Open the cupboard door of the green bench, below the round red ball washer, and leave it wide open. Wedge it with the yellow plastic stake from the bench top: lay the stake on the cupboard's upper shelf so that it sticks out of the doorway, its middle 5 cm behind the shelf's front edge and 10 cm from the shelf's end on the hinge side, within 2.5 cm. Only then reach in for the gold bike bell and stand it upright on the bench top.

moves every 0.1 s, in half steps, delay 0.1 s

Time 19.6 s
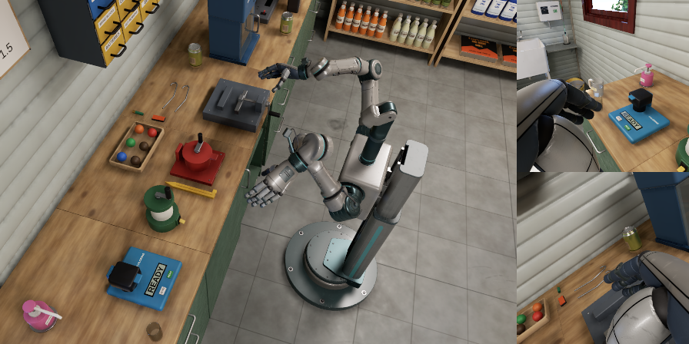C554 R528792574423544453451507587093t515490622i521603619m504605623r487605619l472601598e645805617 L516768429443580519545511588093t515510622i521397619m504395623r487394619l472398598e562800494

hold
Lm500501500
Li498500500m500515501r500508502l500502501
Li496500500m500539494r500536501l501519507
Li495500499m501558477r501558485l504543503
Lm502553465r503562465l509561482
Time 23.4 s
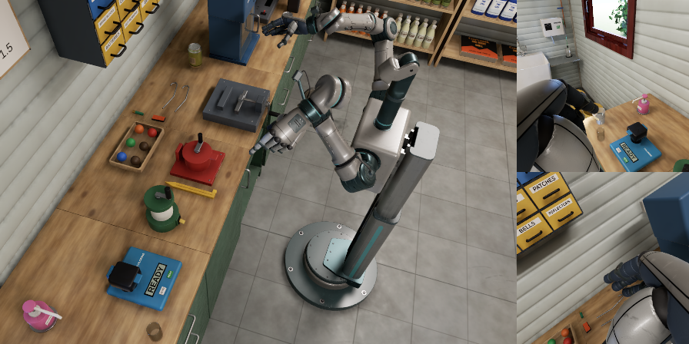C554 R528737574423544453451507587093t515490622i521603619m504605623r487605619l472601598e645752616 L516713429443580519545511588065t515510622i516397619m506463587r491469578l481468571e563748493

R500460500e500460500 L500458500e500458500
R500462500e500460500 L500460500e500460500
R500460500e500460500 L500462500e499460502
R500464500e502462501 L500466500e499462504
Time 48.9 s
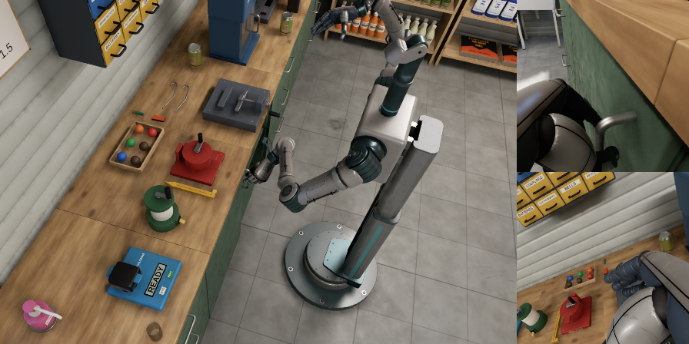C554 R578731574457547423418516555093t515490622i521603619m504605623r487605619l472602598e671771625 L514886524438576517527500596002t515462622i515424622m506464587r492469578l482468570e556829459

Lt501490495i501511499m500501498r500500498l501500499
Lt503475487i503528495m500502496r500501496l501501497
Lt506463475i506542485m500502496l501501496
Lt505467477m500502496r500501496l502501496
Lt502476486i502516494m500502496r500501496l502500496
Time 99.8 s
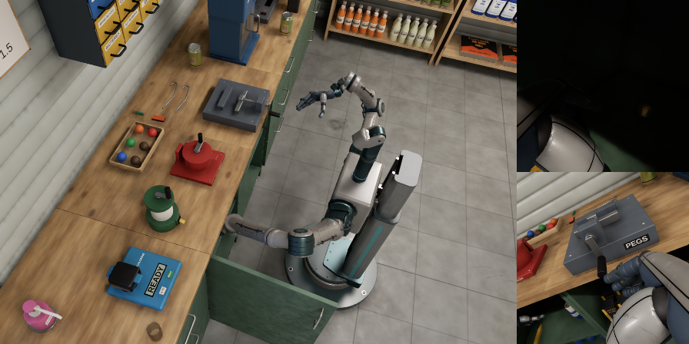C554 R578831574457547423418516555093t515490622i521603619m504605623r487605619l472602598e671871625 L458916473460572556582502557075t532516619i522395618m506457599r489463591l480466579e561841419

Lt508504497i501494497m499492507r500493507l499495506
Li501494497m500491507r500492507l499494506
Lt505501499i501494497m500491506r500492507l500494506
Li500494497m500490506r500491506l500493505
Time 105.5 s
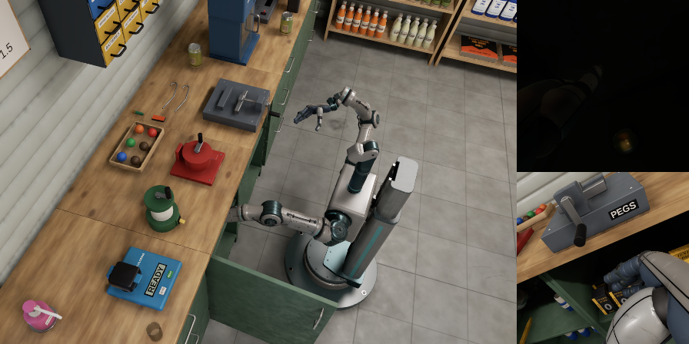C554 R578852574457547423418516555093t515490622i521603619m504605623r487605619l472602598e671892625 L415936488460590520592540501007t555396574i524376608m504372615r485375609l460381582e539877469

L475484517479508512500
L485488514484506508500
L493494507
hold
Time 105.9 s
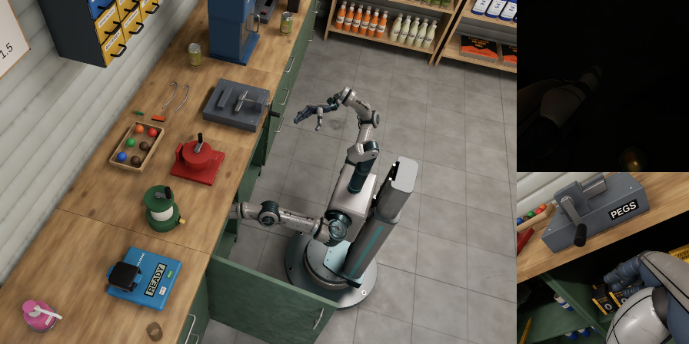C554 R578852574457547423418516555093t515490622i521603619m504605623r487605619l472602598e671892625 L410933491456589510589545490007t555396574i524376608m504372615r485375609l460381582e537886474

hold
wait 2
R500502500
R500510500e500510500 L500510500e500512500
R500526500e500526500 L500526500e500528500
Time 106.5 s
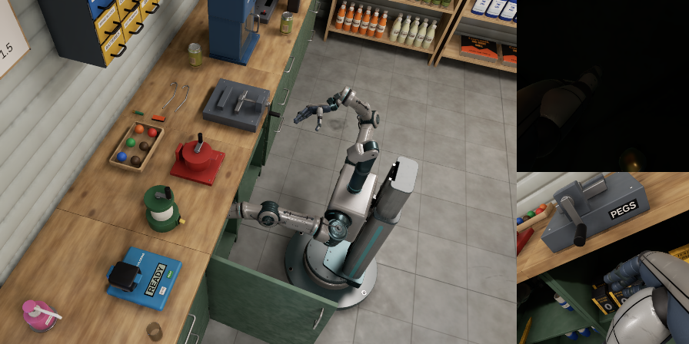C554 R578852574457547423418516555093t515490622i521603619m504605623r487605619l472602598e671892625 L410933491455589509588546490007t555396574i524376608m504372615r485375609l460381582e537887475

R500540500e500540500 L500542500e498540499
R500550500e503548500 L500550500e500546497
R500554500e503550500 L500552500e498548499
R500548500e503546500 L500548500e500546500
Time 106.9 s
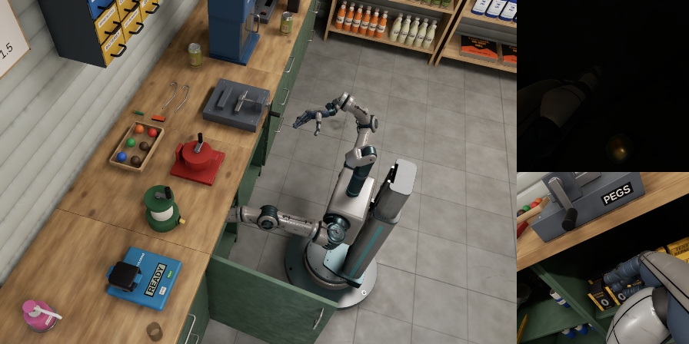C554 R578862574457547423418516555093t515490622i521603619m504605623r487605619l472602598e671900625 L410943491455589509588545490007t555396574i524376608m504372615r485375609l460381582e537895474

R500544500e500542500 L500544500e500544500
R500540500e500540500 L500540500e500542500
R500536500e497536500 L500536500e500538500
R500524500e494528501 L500524500e502532501
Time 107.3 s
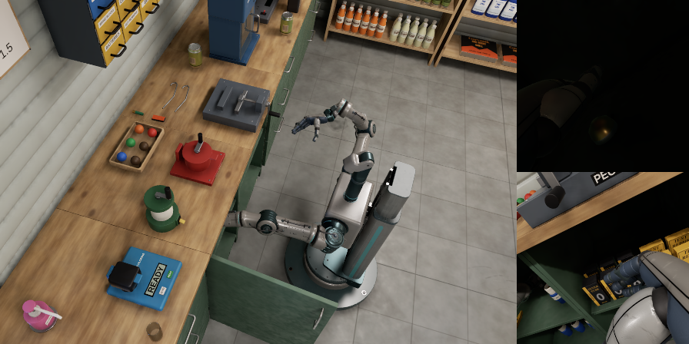C554 R578871574457547423418516555093t515490622i521603619m504605623r487605619l472602598e671910625 L410952491455589509588545490007t555396574i524376608m504372615r485375609l460381582e537905474

R500510500 L500510500e502516501
Le500504500
hold
hold
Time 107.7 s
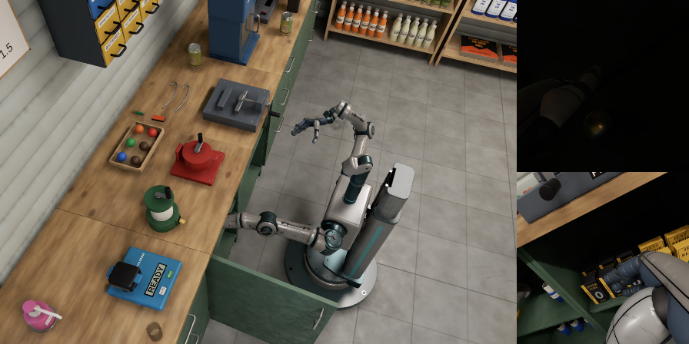C554 R578873574457547423418516555093t515490622i521603619m504605623r487605619l472602598e670913625 L410954491455589509588546490007t555396574i524376608m504372615r485375609l460381582e537909474

hold
L500502500
L499506502
L498510503
L499512504
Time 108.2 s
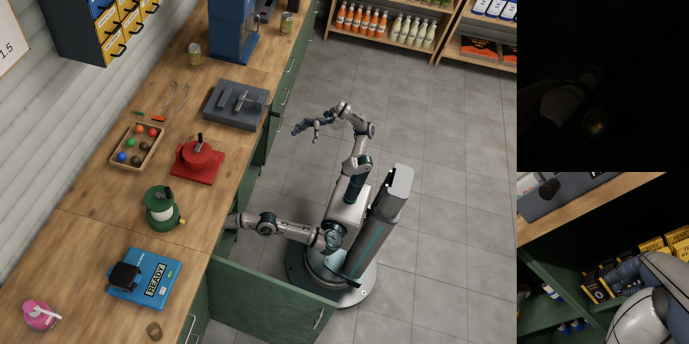C554 R578874574457547423418516555093t515490622i521603619m504605623r487605619l472602598e671913625 L410955491455589509588546490007t555396574i524376608m504372615r485375609l460381582e537909474

L499512504
L500512503
L500512500
L498512499
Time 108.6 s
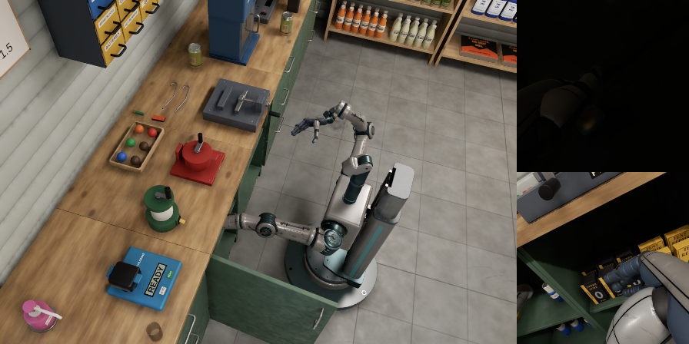C554 R578874574457547423418516555093t515490622i521603619m504605623r487605619l472602598e671913625 L409957492455589509588546490007t555396574i524376608m504372615r485375609l460381582e537911475

L499512502
L499512502
L500510500
Lm500501501
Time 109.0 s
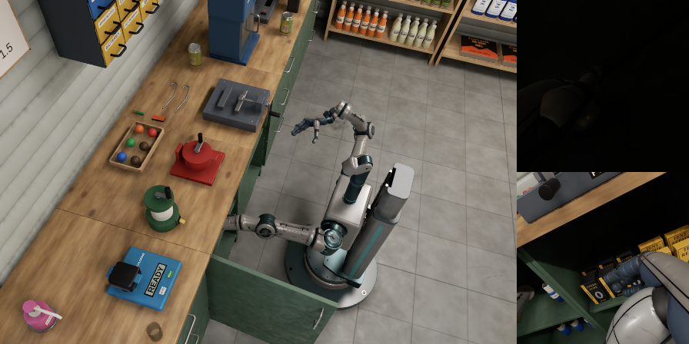C554 R578874574457547423418516555093t515490622i521603619m504605623r487605619l472602598e671913625 L409960492455589509588546490007t555396574i524376608m504371614r485375609l460381582e536913474

Lm500503503
L500500500m499505504
Lm499508505
Lm499509505
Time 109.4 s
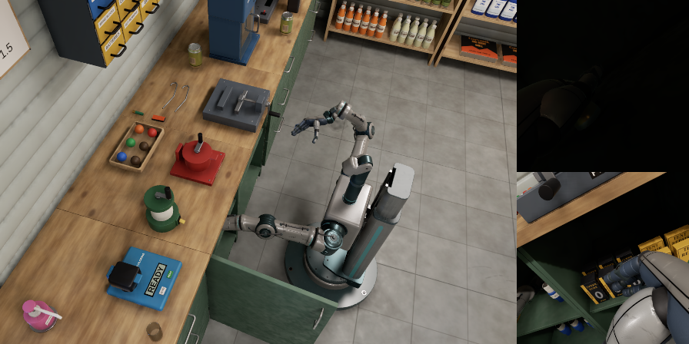C554 R578874574457547423418516555093t515490622i521603619m504605623r487605619l472602598e671913625 L409960492455589509588546490008t555396574i524376608m504371615r485375609l460381582e536914474

Lm499506503
Lm499503501
Lm499500499
L502504497500502500500m500499498
L506502495
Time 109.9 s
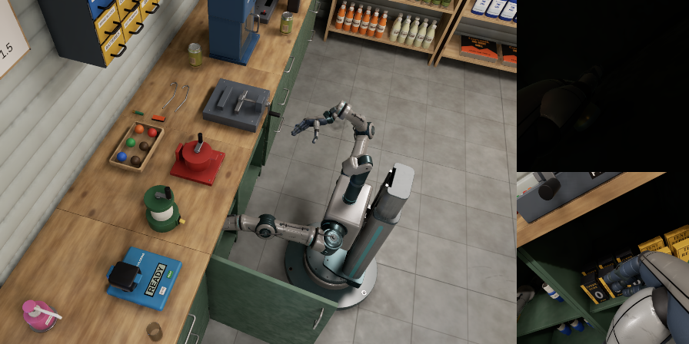C554 R578874574457547423418516555093t515490622i521603619m504605623r487605619l472602598e671913625 L409960492455589509588546489007t555396574i524376608m503371614r485375609l460381582e536914474

L508500489501504498500m501502500
L514500488501506498500m501503502
L521502485500508500500m501504504
L527502487498508499500m501504504
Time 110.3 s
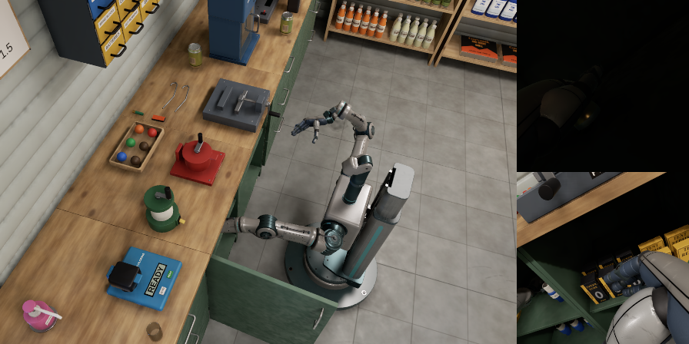C554 R578874574457547423418516555093t515490622i521603619m504605623r487605619l472602598e671913625 L412960490455589511588546486007t555396574i524376608m504371614r485375609l460381582e537908471

L531502485500510497500
L533504482500510497500m500505504
L533506482501510498500m498507504
L533506482501510498500m497507503
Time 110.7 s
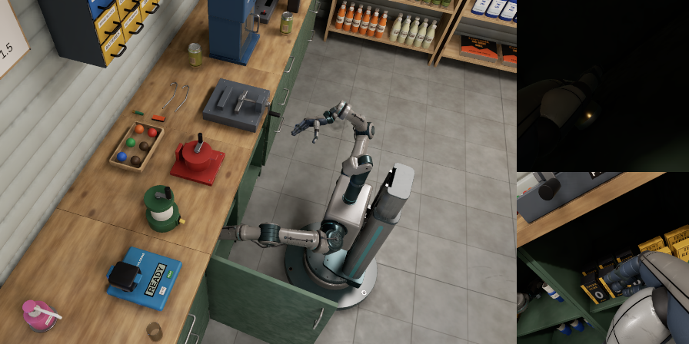C554 R578874574457547423418516555093t515490622i521603619m504605623r487605619l472602598e671914625 L418959487456589514587546480008t555396574i524376608m505371615r485375609l460381582e538899457

L531506481501510498500m497502500
L530508482500508497500m498499499
L525508483500506497500m499499498
L518504488501504498500m501501499
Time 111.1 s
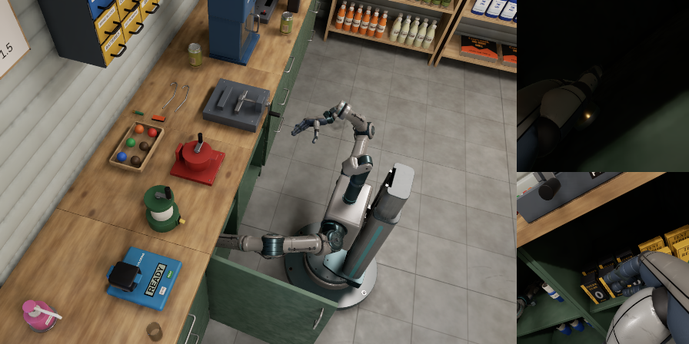C554 R578874574457547423418516555093t515490622i521603619m504605623r487605619l472602598e671914625 L425959484457589517585546474008t555396574i524376608m502370614r485375609l460381582e541897443

L513504492501504498500m503502500
Lm505504502
Lm505504504
Lm504504504
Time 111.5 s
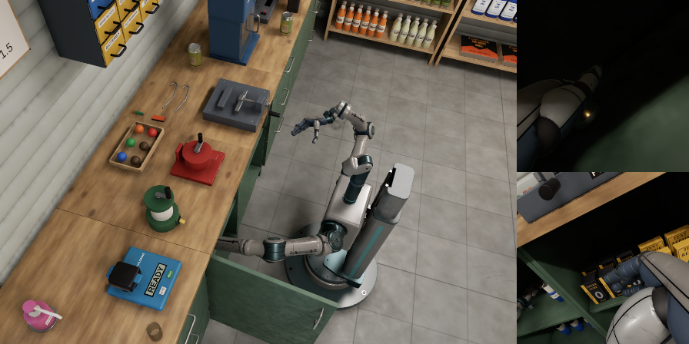C554 R578874574457547423418516555093t515490622i521603619m504605623r487605619l472602598e671913625 L427960483458589518585546473007t555396574i524376608m506371613r485375609l460381582e543897438

Lm501504504
L500496500500498500500m497504504
L501482498501496498500m493505503
L500472497507494497500m492504502
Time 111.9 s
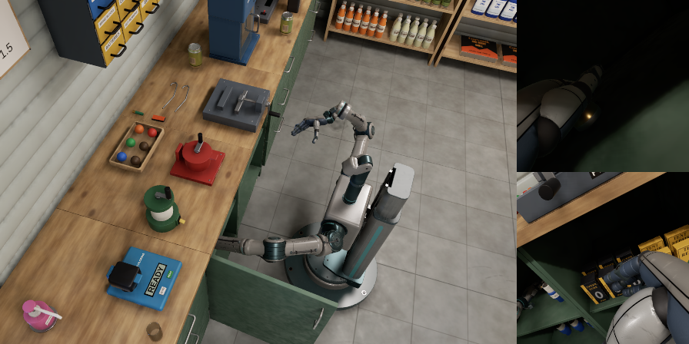C554 R578874574457547423418516555093t515490622i521603619m504605623r487605619l472602598e671913625 L427959483458589518585546474006t555396574i524376608m506373617r485375609l460381582e543896439

L498468499512488497500m494497497
L498472499516482495500m501497497
L498476499520476492500m503497497
L498482499523472492500m504499499
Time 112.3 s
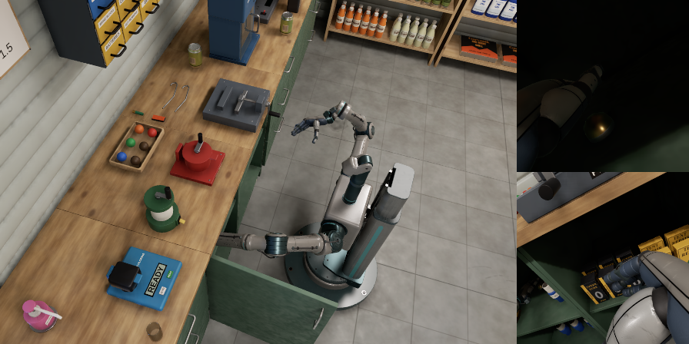C554 R578874574457547423418516555093t515490622i521603619m504605623r487605619l472602598e671913625 L427952482458588522588545487006t555396574i524376608m501373615r485375609l460381582e544891441

L498488499523472492500e503488510
L498492499523472492500e503492507
L498494499525472493500e502492511
L498494499525472493500
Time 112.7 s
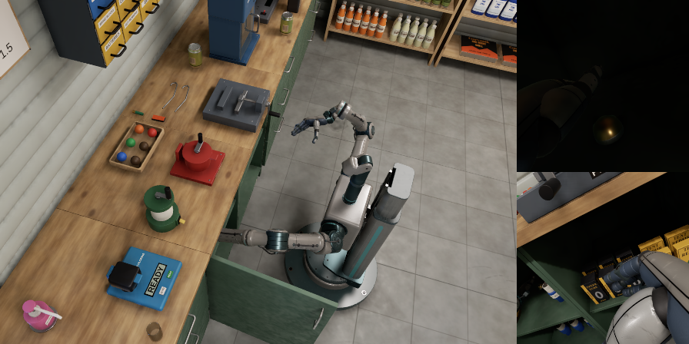C554 R578874574457547423418516555093t515490622i521603619m504605623r487605619l472602598e671913625 L426950482458586529591539514007t555396574i524376608m504372615r485375609l460381582e545888444

L500494497526472492500
L498494499524472490500
L497492498524472490500e499498512
L496488499524472490500
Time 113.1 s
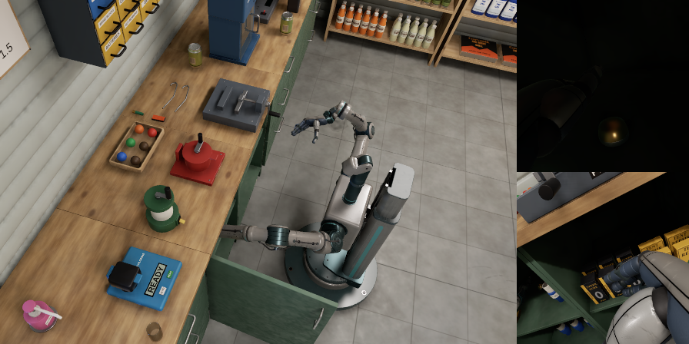C554 R578874574457547423418516555093t515490622i521603619m504605623r487605619l472602598e671913625 L426948482456582536587529540007t555396574i524376608m504372615r485375609l460381582e545886448

L494486498523474489500
L493482500523474489500
L491480499523476489500
L490478500520480490500
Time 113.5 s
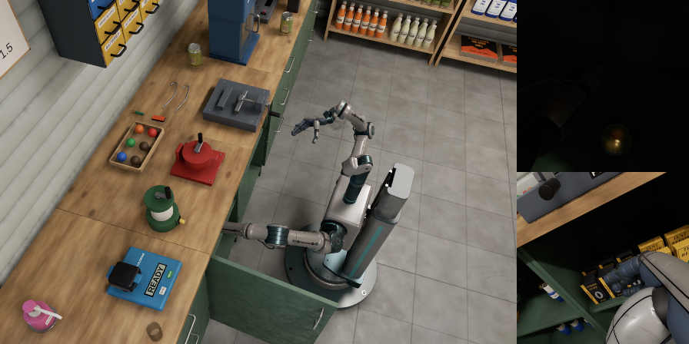C554 R578874574457547423418516555093t515490622i521603619m504605623r487605619l472602598e670913625 L424945482454579542578513561007t555396574i524376608m504372615r485375609l460381582e545886449

L491480499516484492500
L494484498510488493500
hold
L499498502
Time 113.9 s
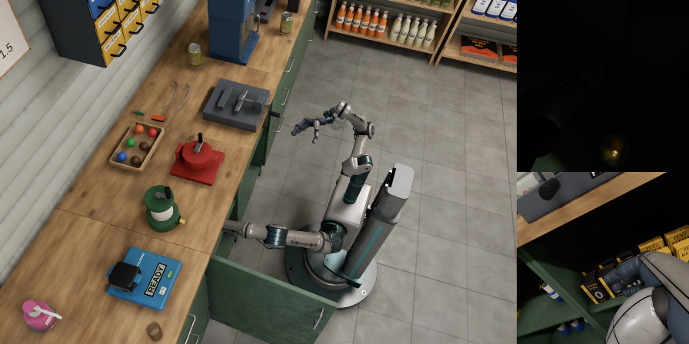C554 R578874574457547423418516555093t515490622i521603619m504605623r487605619l472602598e671914625 L423941482454577545571502570007t555396574i524376608m504372615r485375609l460381582e544888450

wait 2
Lt501501500i499500500
Lt515514508i497504503m500512505r500502501
Lt522541526i494511507m500544508r500530512l501512511
Lt507569541i493517509m501573493r503571502l507546520
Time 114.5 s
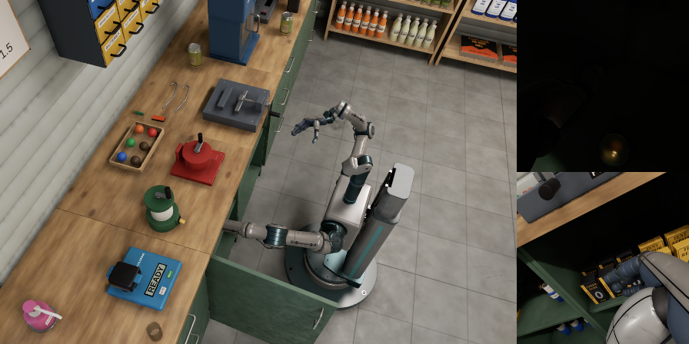C554 R578874574457547423418516555093t515490622i521603619m504605623r487605619l472602598e671914625 L423941482454577545572502570008t558398576i523377609m504374616r485375609l460381582e544888450

Lt469588542i494516508m502574475r505586475l517575504
Lt445578526m502549470r505563464l519573480
Lt451549509r503529468l511546471
Lt472525498m501507491l509517478
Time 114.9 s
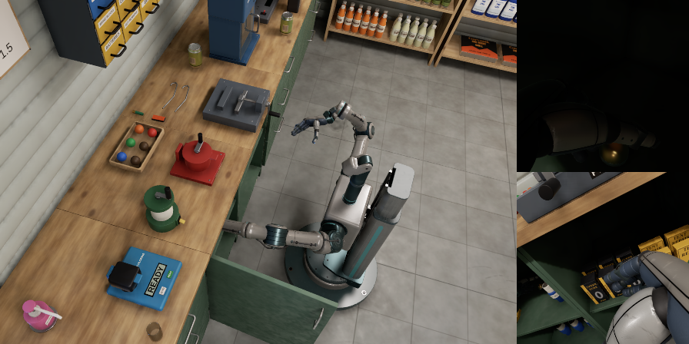C554 R578874574457547423418516555093t515490622i521603619m504605623r487605619l472602598e671914625 L423941482454577545572502570045t547485624i516395618m505455601r490461597l473450594e544888450

Lt487510496m500504493r501503492l506503491
L496506499t494496498i500509503m500503493r501502494l502501496
L484522501t496490499i500511503
L476536502t499488500i500511503l501500499
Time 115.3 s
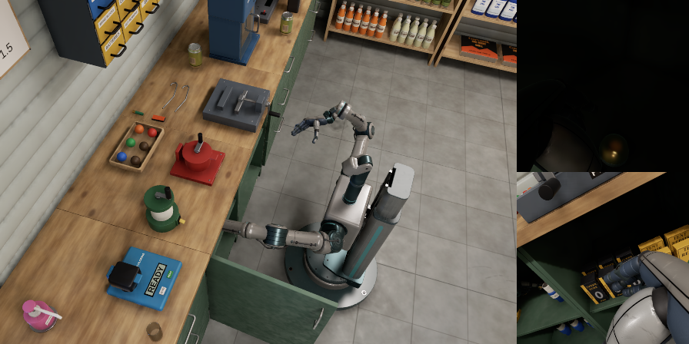C554 R578874574457547423418516555093t515490622i521603619m504605623r487605619l472602598e670914625 L422941482454577545572502570062t517507622i515398619m506463589r491468580l481467572e543889450

L476538502t500498500i500502501
L482530502t500490500i500510501m500501497r500501497l501500498
L487524501502500501500t500499500i500501500m501500500r500500499l501500500
L492518501t500489500i500511502m500500499r500500497l501500499
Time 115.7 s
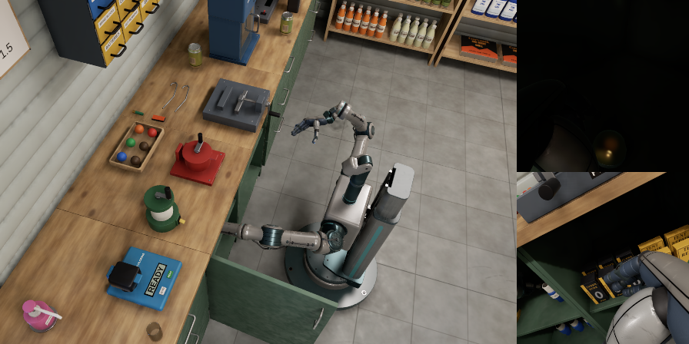C554 R578874574457547423418516555093t515490622i521603619m504605623r487605619l472602598e671914625 L418948482455577545572502570047t515498622i515408622m506464586r492469578l482468570e540896453

Lt500501500i500498500m500499502r500499501l500500501
Ll500500501
hold
L500500500
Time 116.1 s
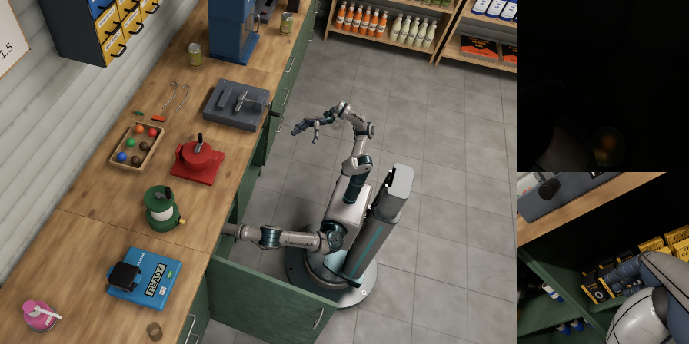C554 R578874574457547423418516555093t515490622i521603619m504605623r487605619l472602598e670914625 L417951482454577545572501570038t515492623i515413623m506464586r492469578l482468570e539898454

Lt500497500i500505501
hold
hold
Li499506500
Lt499499499
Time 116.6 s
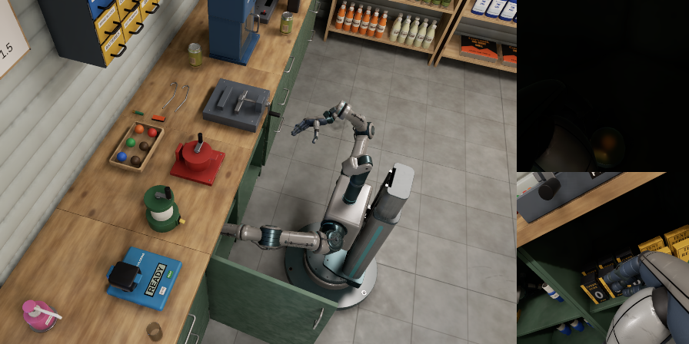C554 R578874574457547423418516555093t515490622i521603619m504605623r487605619l472602598e671914625 L417951482454577545572501570038t515492623i516415623m506463587r492468579l482468570e539898454

Lt500500499i500505500
Lt500504500i500506500
Lt500504500i500506500
Li500505500
Li500505500
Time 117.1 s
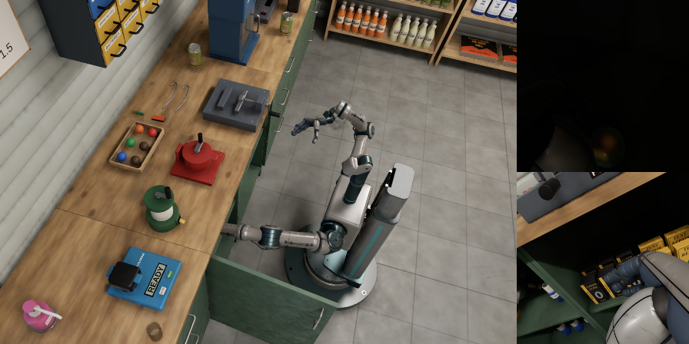C554 R578874574457547423418516555093t515490622i521603619m504605623r487605619l472602598e671914625 L417951482454577545572501570035t515493622i515423623m506463587r492468579l482468570e539898454

Li500504500
Li500504500
Li500504500
Li500504500
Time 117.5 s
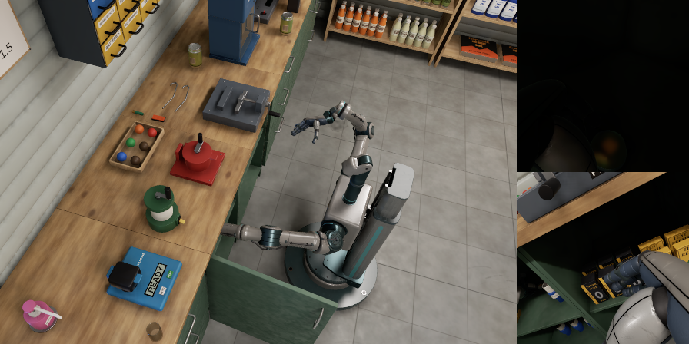C554 R578874574457547423418516555093t515490622i521603619m504605623r487605619l472602598e671914625 L417951482454577545572501570034t515494622i515428623m506463587r492468579l482468570e539898454

Li500505500
Li500505499
Li500506499
hold
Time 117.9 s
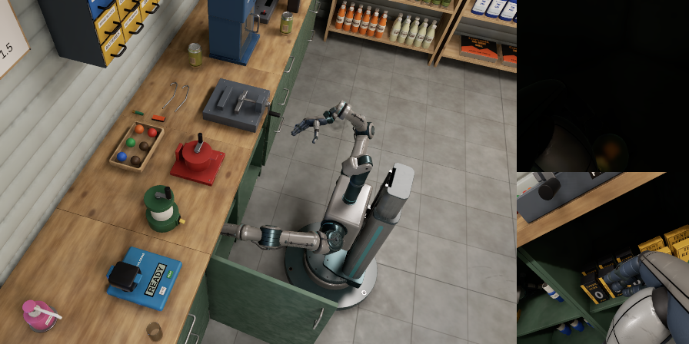C554 R578874574457547423418516555093t515490622i521603619m504605623r487605619l472602598e671914625 L417951482454577545572501570031t515494622i515434623m506463587r492468579l482468570e539898454

Li500499500
Li500499500
hold
Li500499500
Lt500498500i500495501r500500499
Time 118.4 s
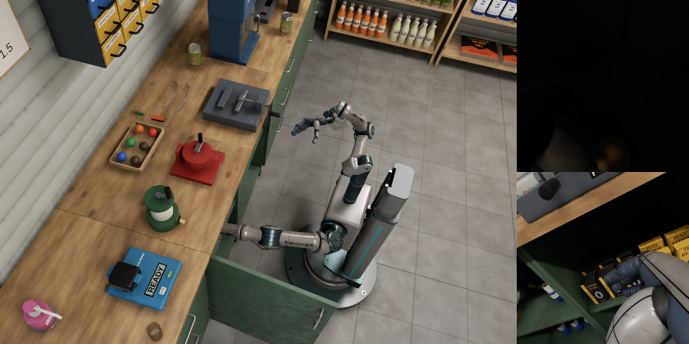C554 R578874574457547423418516555093t515490622i521603619m504605623r487605619l472602598e671914625 L417951482454577545572501570030t515494622i516436622m506463587r492468579l482468570e539898454

Lt500491500i500502500m500501498r500501498l501500499
Lt500495500i499500500m500501500r500500499l500500501
Lt500495500i500503500l500500501
Li500498500m500500501
Lt500490499i501507499m500500498r500501498l501500499
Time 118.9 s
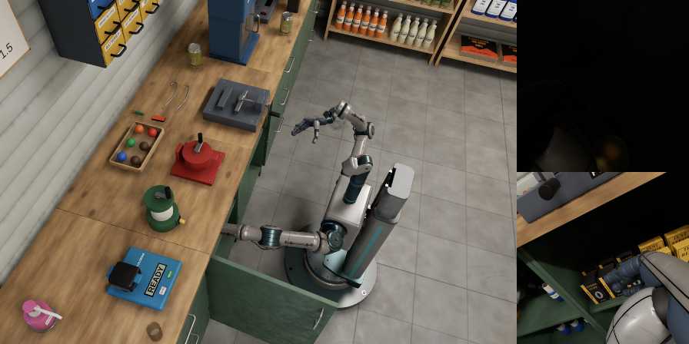C554 R578874574457547423418516555093t515490622i521603619m504605623r487605619l472602598e671914625 L417951482454577545572501570024t515489622i515435623m506464587r492468578l482468571e539898454

Lt501483497i502516496m500502496r500501496l502501496
Lt501486498i502513497m500502496
Lt500492499i501508499m500502496r500501496l502501496
Lm500502496r500501496l502501496
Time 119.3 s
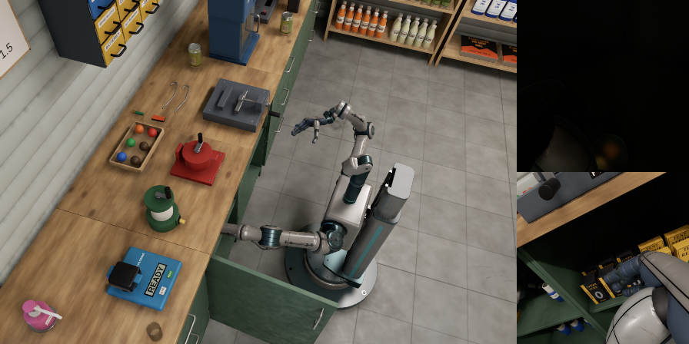C554 R578874574457547423418516555093t515490622i521603619m504605623r487605619l472602598e671914625 L417951482454577545572501570019t515485622i515435622m506466583r492469575l483469567e539898454

Li501509498m501502496r500501496l501501496
Lt501486498i502515497m501501496r500501496l501501496
Lm500501496r500501496l501500497
L503498500t501485497m500501496r500501496l501500497
L511488498t500484497i502515497m500501496r500501496
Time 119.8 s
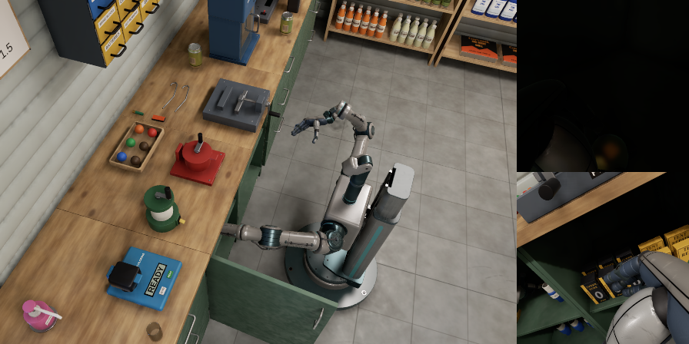C554 R578874574457547423418516555093t515490622i521603619m504605623r487605619l472602598e671914625 L417951482454577545572501570018t515485622i515436623m507468579r492471571l484470562e539898454

L522476496498498499500t500483497m500501496r500501496l500500498
L533468492497494500500r500501496l500499499
L548468488497488500500t501482496i502515496m500500497l500499499
L566468481494480501500t502480496i503516496r499500497l500499499
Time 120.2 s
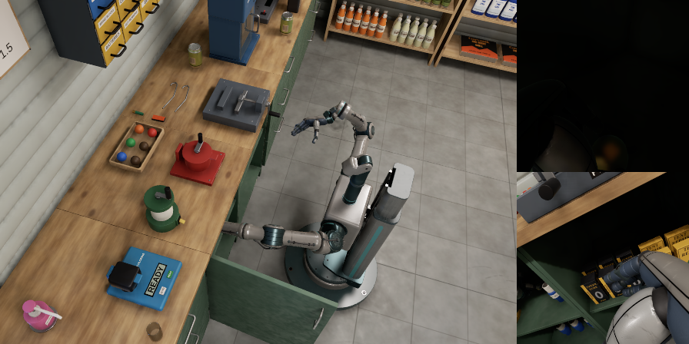C554 R578874574457547423418516555093t515490622i521603619m504605623r487605619l472602598e671914625 L421946482453577544570502571018t515486622i516437622m507469574r492472567l483470558e542891451

L580468474492472501500t502478495i503519495m500499498e555412513
L587474472489466502500t503477494i504522493m500499498
L590484474489464502500t503474493i504524492r500499498
L592494482490464503500i503524492
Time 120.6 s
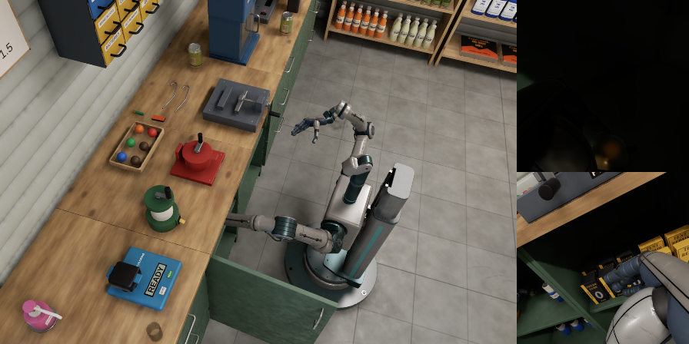C554 R578874574457547423418516555093t515490622i521603619m504605623r487605619l472602598e671913625 L437940476445578530555507583018t515485622i516437622m507468571r492472565l483469557e553874453

L594498489494464505500t503475494
L598502497494464508500t505476494
L599504503496462509500
L600506505496462509500
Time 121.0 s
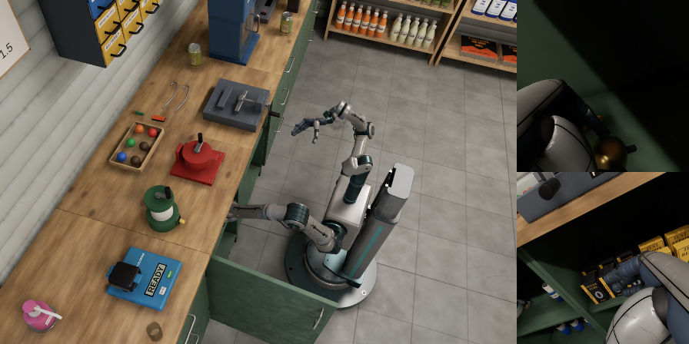C554 R578874574457547423418516555093t515490622i521603619m504605623r487605619l472602598e671913625 L457939472436576510531514594017t515484622i515436622m507468570r492471564l483469557e564863461

L602508509497464510500
L602508512497464510500
L602508512497464510500e537488554
L603510515499464512500t501475494e536492553
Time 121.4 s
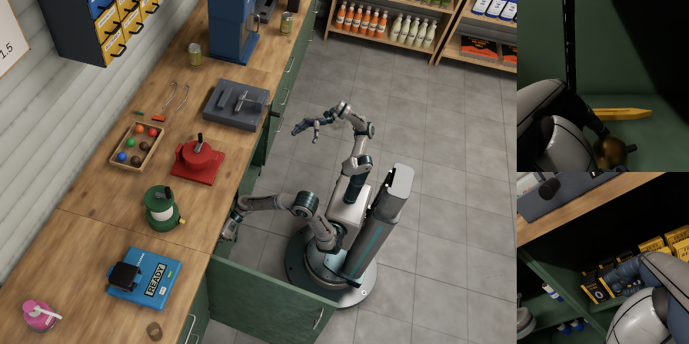C554 R578874574457547423418516555093t515490622i521603619m504605623r487605619l472602598e671913625 L478940473429570491504517598017t517485622i515436622m507468570r492471564l483469557e573858472

L604510516499464512500e533496546
L603512518500464510500e530500541
L599512517499466512500
L594512516499466512500e512504524
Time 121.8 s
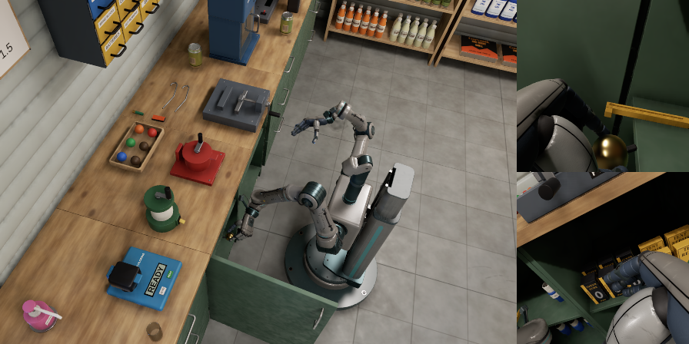C554 R578874574457547423418516555093t515490622i521603619m504605623r487605619l472602598e671913625 L500941475428563472477517596017t516484622i515436622m507468570r492471564l483469557e580857482

L581512514499470509500e497504508
L563510511501478506500e492504501
L543508509500486503500e491502499
L523504506502492501500e493504500
